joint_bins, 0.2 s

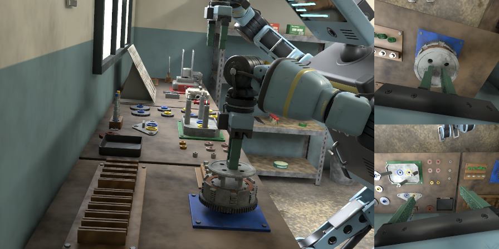R joints 169 49 -97 93 -58 114 -131, 458 -295 362, 0 0 -100, 0 100 0, 110. L joints 125 37 -79 92 91 -101 42, 568 200 127, 1 -1 -100, 22 98 -1, 21. Torso joints 288. Base. Camera 946 1064 434, -28 -93 -24, -96 27 8

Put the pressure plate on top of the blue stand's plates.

128 128 128 128 128 128 128 255 127 128 128 129 126 130 129 0 128 128 128 128
